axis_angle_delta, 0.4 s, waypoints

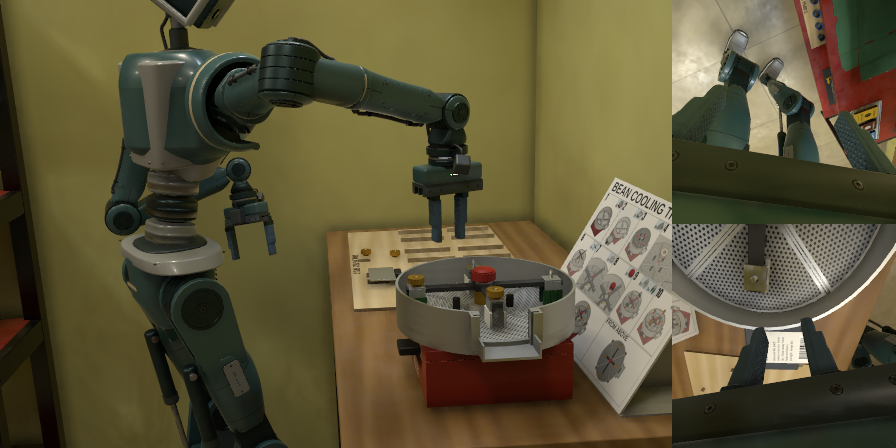R 285 -531 211, 0 -1 -100, -98 17 0, 34. L 227 156 37, 0 -24 -97, 44 -87 22, 110. Base. Camera -527 -1516 549, 50 83 -24, 85 -52 -5

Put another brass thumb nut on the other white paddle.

right position: 4.9 13.9 -1.2; rotation: 0.01 0.00 1.00 24.1
left position: 0.0 0.0 0.0
base: 0.0 0.0 0.0
